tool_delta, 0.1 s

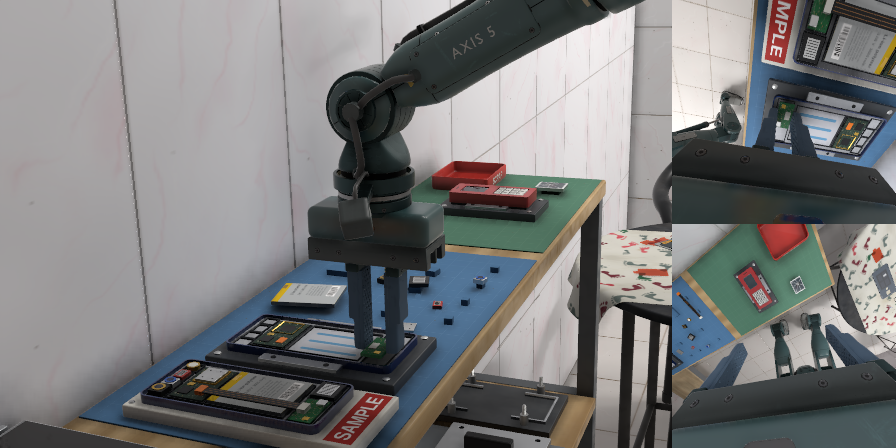R 301 100 1353, 0 100 0, 67 0 75, 110. L 23 345 822, 0 100 -1, -90 0 43, 19. Camera 382, -1 28 96, 100 4 0

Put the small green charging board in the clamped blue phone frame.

L500499502500500500497
